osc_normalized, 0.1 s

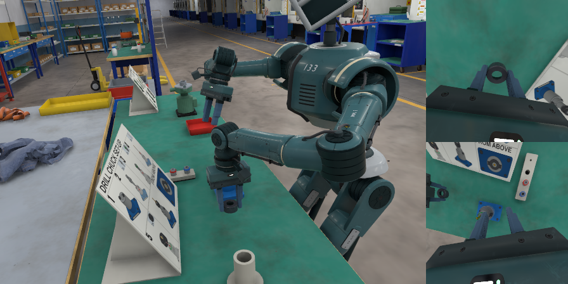R 415 -57 1046, 33 15 -93, 42 -91 0, 40. L 424 208 882, 0 0 -100, 100 3 0, 41. Base. Camera 598 975 1406, -16 -91 -39, -98 21 -7

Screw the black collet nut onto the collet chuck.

[0.069, -0.143, -0.003, -0.004, 0.004, -0.101, 0.28, -0.025, -0.109, 0.094, 0.001, -0.002, -0.072, 0.43, 0.000, 0.000, 0.000]
